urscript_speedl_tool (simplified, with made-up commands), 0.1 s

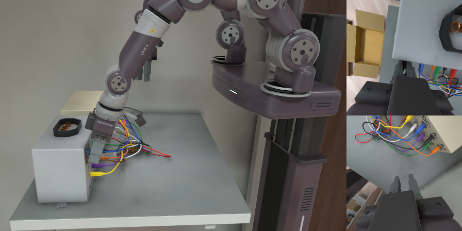R -109 288 1213, -2 100 -4, -87 0 49, 25. L -196 400 751, -31 95 -2, -10 -1 100, 12. Base. Camera 524, 1 34 94, 100 -4 0

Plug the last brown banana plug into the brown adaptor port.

right: speedl(in_tool([-0.004, -0.005, -0.002, 0.00, 0.00, 0.00]), a=5)
right: rq_move(188)
left: speedl(in_tool([0.019, 0.003, 0.003, 0.00, 0.00, 0.00]), a=5)
left: rq_move(255)
set_base([0.000, 0.000, 0.00])
